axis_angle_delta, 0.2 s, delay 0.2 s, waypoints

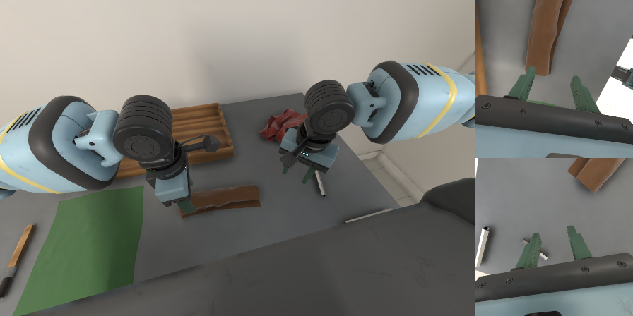R 374 -234 103, -1 1 -100, 73 69 0, 45. L 372 44 122, 0 -7 -100, -100 2 0, 59. Base. Head -14 52. Camera 160 -19 500, 60 -15 -78, -25 -97 0

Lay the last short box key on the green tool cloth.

right position: 0.1 -5.4 -2.1; rotation: -0.01 -0.05 1.00 16.4
left position: 0.0 0.0 0.0
base: -0.1 0.0 0.0
